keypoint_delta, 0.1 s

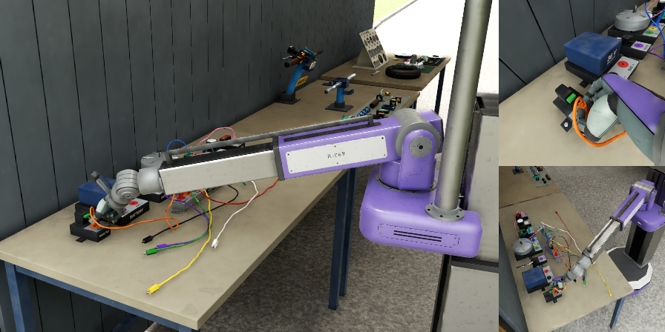R -463 757 1448, -65 74 -13, 5 21 98, 0, tips 18 36 104, 19 59 103, 7 33 70, -8 29 64, -17 31 56. Base. Camera 805, 0 37 93, 100 -1 0

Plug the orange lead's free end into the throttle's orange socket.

R500509499500499499500499499t504529477i506476479m500500500r500500499l501500500 B500500500
